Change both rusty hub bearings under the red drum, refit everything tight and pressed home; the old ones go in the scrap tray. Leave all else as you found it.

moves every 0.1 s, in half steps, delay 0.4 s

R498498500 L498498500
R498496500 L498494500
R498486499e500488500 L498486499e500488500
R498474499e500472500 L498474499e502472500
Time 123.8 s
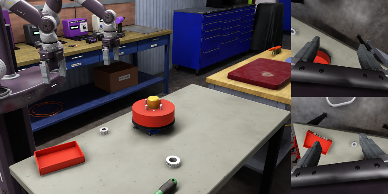C523 R401600532501600500540500592094e341508523 L454601603500600500540500592094e394511607

R498462500e502462500 L498462499e502462500
R500452500e498458500 L500452500e498458500
R498448500e496458499 L500448500e496458501
R498454499e498458499 L498452500e498458500
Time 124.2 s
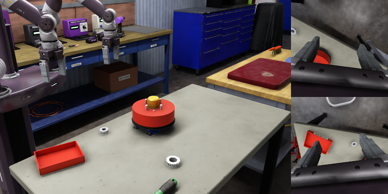C523 R401597532501600500540500592094e341505523 L454598603500600500540500592094e394508607

R498456499e500458500 L496456499e498458500
R498456500e500458500 L498456499e500458500
R498458500e500460500 L500458500e500458500
R500460498e500460500 L498458500e500460500
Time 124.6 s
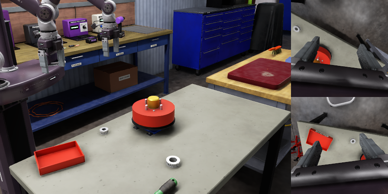C523 R401586532501600500540500592094e340496523 L454588603500600500540500592094e393498607

R500460498e500460500 L498460500e500460500
R498460500e500460500 L498460499e500460500
R498462500e500460500 L498462499e500460500
R498462499e500460500 L498460500e500460500
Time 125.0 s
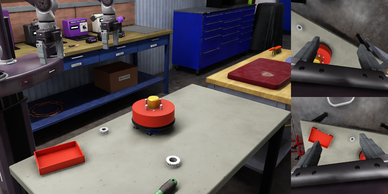C523 R401577532501600500540500592094e340487523 L454578603500600500540500592094e393489607

R498460499e500460500 L498460500e500460500
R498458500e500458500 L498458499e500460500
R498464500e502460501 L498464499e502460500
R498474500e506464501 L498474500e506464499
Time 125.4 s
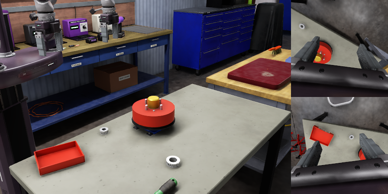C523 R401569532501600500540500592094e340478523 L454570603500600500540500592094e393480607

Re504478501 L498486500e504480499
R498496499
hold
hold
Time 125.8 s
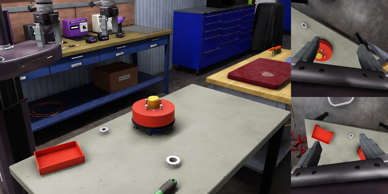C523 R401561532501600500540500592094e341469523 L454562603500600500540500592094e394472607

hold
hold
B504502500
B513507500
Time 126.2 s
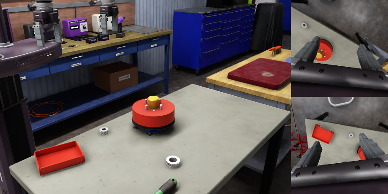C523 R401561532501600500540500592094e341468523 L454562603500600500540500592094e394471607

L504500499 B524514500
B534519500
B542524500
B549528500
B553530499
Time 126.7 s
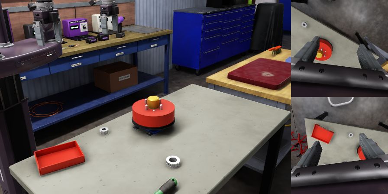C523 R403560532501600500540500592094e347468524 L456561603500600500540500592094e400471608

B554530499
B553530500
B549528500
B543524500
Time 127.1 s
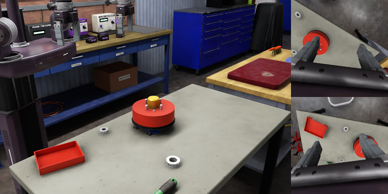C523 R428561534501600500540500592094e371468526 L481562606500600500540500592094e424471610

B535519500
B525514500
B514508500
hold
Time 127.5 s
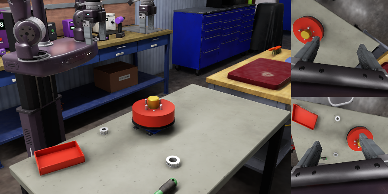C523 R454561537500600500540500592094e396468529 L507562609499600500540500592094e449471613

hold
hold
R502500500
hold
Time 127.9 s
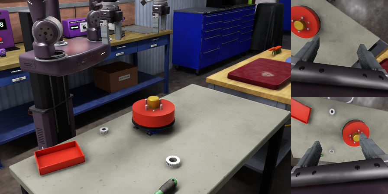C523 R465561538500600500540500592094e403468529 L518562610499600500540500592094e456471614

hold
hold
hold
hold
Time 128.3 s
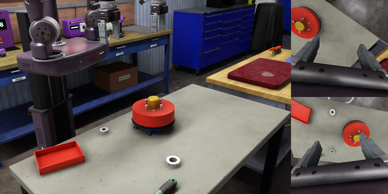C523 R463561538501600500540500592094e404468530 L516562609500600500540500592094e457471614

R513516503500496500484
R532538507500492500500
R551558509500488500500
R564570512500484500500
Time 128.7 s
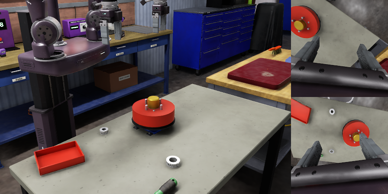C523 R464561538501600500540500592094e404468530 L517562610499600500540500592094e457471614

R569576513500480500500
R567576513501478498500
R565578514501478498500
R567578513501478498500
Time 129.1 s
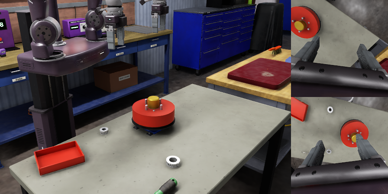C523 R472570540500600500533500594078e421472532 L517562610500600500540500592094e457471614

R567578513501478498500
R567576513500478498500
R565572514499480496500
R558566511501484496500
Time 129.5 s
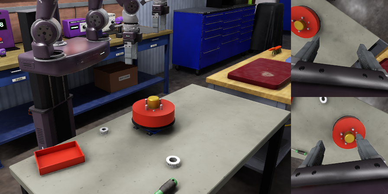C523 R488588543499600500518500598078e442483535 L517562610500600500540500592094e457471614

R545550508501488498500
R530534505
R513516503
R502504500500498498500
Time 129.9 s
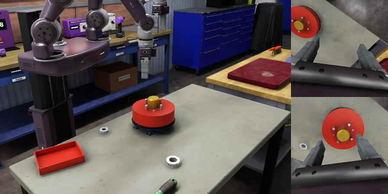C523 R502604546499600500502500600078e458497538 L517562610500600500540500592094e457471614

hold
hold
hold
hold
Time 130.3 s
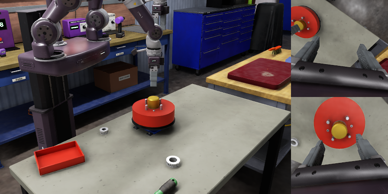C523 R508611547499600500498500600078e462502539 L517562610500600500540500592094e457471614

R496498499
R493496497
hold
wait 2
R500526500
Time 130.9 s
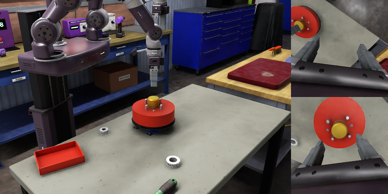C523 R508611547500600500498500600078e461502539 L517562610499600500540500592094e457471614

R502552500
R501566498
R501568498501500498500
R498564499
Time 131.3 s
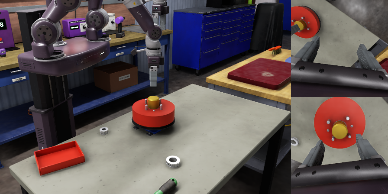C523 R508611547500600500498500600078e462503539 L517562610500600500540500592094e457471614

R496558499
R496544501
R498530500
R498514499
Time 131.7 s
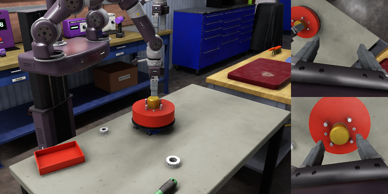C523 R509626547500600500498500600078e468514540 L517562610500600500540500592094e457471614

hold
hold
hold
R498498499500500500460 L498498499500500500460
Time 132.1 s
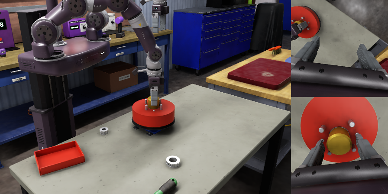C523 R509635547500600500498500600078e470520540 L517562610500600500540500592094e457471614

R498500499500500500460 L498498499500500500460
R498500499500500500460 L498498499500500500470
R498500499500500500490
R498494499500500500490
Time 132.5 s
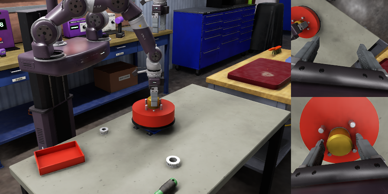C523 R509635547500600500498500600069e470520540 L517562610499600500540500592082e457471614

R498486499500500500490
R498476499 L496498499
R496470499
R496462499 L493506489
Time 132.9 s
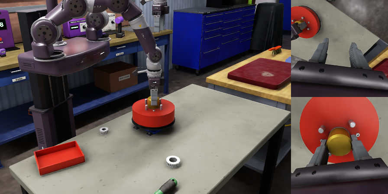C523 R509635547500600500498500600056e470520540 L517562610499600500540500592052e457471614

R498448499 L492522473
R496442491 L490538455
R491448478e487456487 L488552439e510506491
R484464457 L488562429e531518472
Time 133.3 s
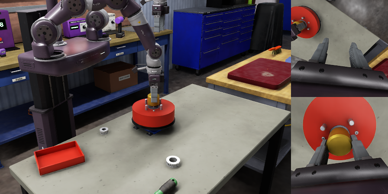C523 R509629547500600500498500600056e468515540 L517563609499600500540500592052e457471614

R476484432 L487566425e537520467
R470502415 L487568425e540524460
R466520407 L485568426e539526456
R468530405 L485566426
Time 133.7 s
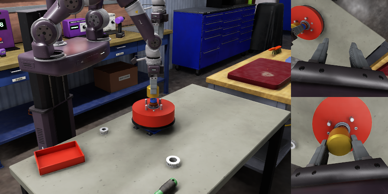C523 R507619542500600500498500600056e465506536 L515574597499600501540500592052e462474609

R468538407 L487566425
R467542409 L487566425498500499500
R469544409 L485566426
R468544407 L485568426
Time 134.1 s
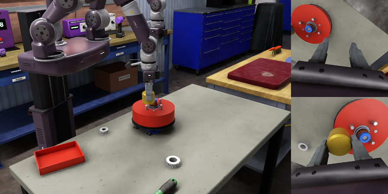C523 R501622522500600501498499600056e464505524 L513589580499600501540499592052e471480599

R469542409 L487568427498500499500
R467544409 L488564429
R469544409 L487560433
R469542411 L489550445
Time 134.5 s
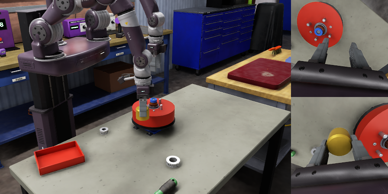C523 R494632502500600501498499600056e465511510 L511605564499600501540499592052e478490586

R469542411 L493536461
R469542411500500498500 L495522479
R470542408 L496508493
R472544414
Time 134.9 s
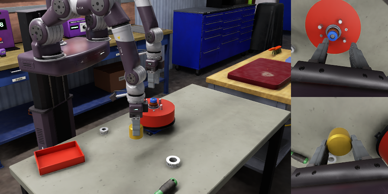C523 R488642481500600501498499600056e462520494 L508618550500600501540499592052e481501574

R474544422
R480542441
R488538468
R495532489
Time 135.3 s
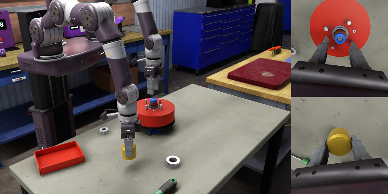C523 R481652461500600501498499600056e457531480 L508621546500600500540500592052e481504571

R498524499
R499512502
R499502502
hold
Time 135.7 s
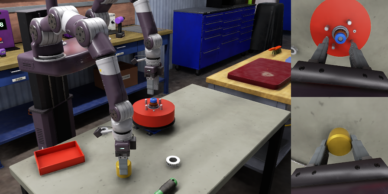C523 R478660452500600501498499600056e454541475 L508621546500600500540500592052e481504572

hold
hold
hold
L499498502
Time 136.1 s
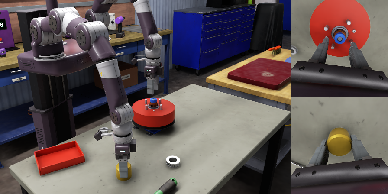C523 R479662452500600500498500600056e455542475 L508621546500600500540500592052e481504571

L499496502
hold
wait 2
L501520504
L503542503
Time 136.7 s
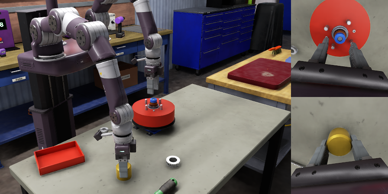C523 R479662452500600500498500600056e455542475 L508621547500600500540500592052e481504572

L503546503
L500540502
L499530502
L499520502
L499510502
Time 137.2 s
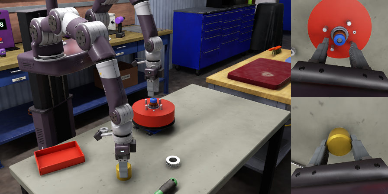C523 R479662452500600500498500600056e455542475 L508627547500600500540500592052e484510570

hold
hold
R499502502500500500510 L499498502500500500460
L499498502500500500460
